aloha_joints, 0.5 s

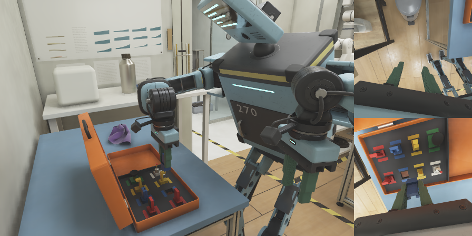R joints 109 22 -79 96 83 -99 81, 501 -67 918, -1 0 -100, -16 -99 0, 25. L joints 130 65 -89 121 100 -97 27, 421 302 999, 0 0 -100, -50 -87 0, 44. Torso joints 396. Base. Camera 832 462 1293, -55 -76 -34, -80 59 -3
[2.265, 1.133, -1.561, 2.116, 1.750, -1.695, 0.471, 0.40, 1.895, 0.378, -1.371, 1.668, 1.442, -1.730, 1.422, 0.23, 0.396, 0.000, 0.000, 0.000]

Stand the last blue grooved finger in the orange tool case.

[2.267, 1.135, -1.560, 2.115, 1.752, -1.696, 0.469, 0.40, 1.806, 0.294, -1.428, 1.569, 1.334, -1.637, 1.418, 0.15, 0.395, 0.000, 0.000, 0.000]
